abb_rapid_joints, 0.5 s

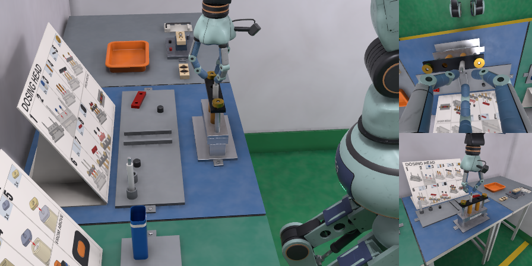R joints 5 -1 111 1 59 -61, 380 -33 205, 1 0 -100, 57 82 0, 27, tips 0 -22 147, 19 11 146, -18 10 147. Torso joints 202. Camera 457 1102 811, -3 -82 -56, -100 3 1
MoveAbsJ [4.9,-0.6,111.0,0.8,58.8,-60.5], vmax, fine, tool0;
g_MoveTo 26.7;
Set_thumb [0.0,-21.5,146.6];
Set_index [18.6,10.8,146.4];
Set_middle [-18.4,10.2,146.6];
Set_torso [201.7];

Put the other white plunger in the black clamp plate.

MoveAbsJ [-6.3,10.8,94.8,-1.2,64.0,-60.5], vmax, fine, tool0;
g_MoveTo 27.1;
Set_thumb [0.0,-21.3,146.5];
Set_index [18.4,10.5,146.4];
Set_middle [-18.3,10.7,146.7];
